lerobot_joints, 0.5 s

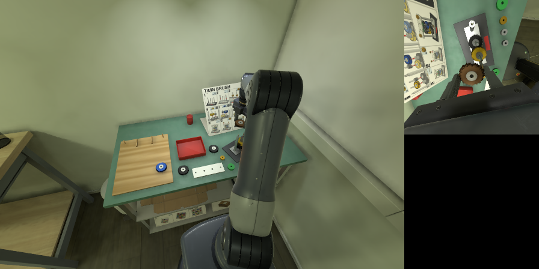R joints 26 41 66 0 73 45, 535 -227 1017, 0 0 -100, -94 -33 0, 57. Torso joints 516. Base. Head -16 46. Camera 19 130 1543, 67 -19 -72, -28 -96 0
{"j1.pos": 25.5, "j2.pos": 40.6, "j3.pos": 66.3, "j4.pos": -0.1, "j5.pos": 73.3, "j6.pos": 45.0, "grip.pos": 52, "t1.pos": 516.5, "forward.pos": 0.0, "left.pos": 0.0, "turn_left.pos": 0.0, "pan.pos": -16.0, "tilt.pos": 46.0}

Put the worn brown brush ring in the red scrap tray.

{"j1.pos": 10.8, "j2.pos": 39.5, "j3.pos": 71.3, "j4.pos": 0.2, "j5.pos": 69.5, "j6.pos": 59.6, "grip.pos": 45, "t1.pos": 516.4, "forward.pos": 0.0, "left.pos": -0.1, "turn_left.pos": 0.0, "pan.pos": -16.1, "tilt.pos": 45.9}
